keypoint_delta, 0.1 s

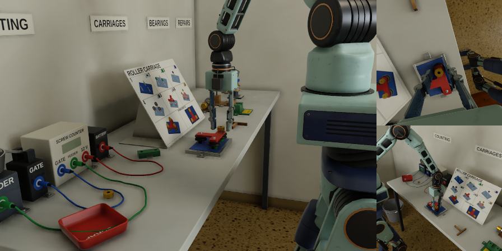R 106 331 1158, 0 100 0, 91 0 -42, 43. Base. Camera 1206, -1 28 96, 100 3 0

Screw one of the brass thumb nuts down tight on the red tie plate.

R499500499494499471506499529
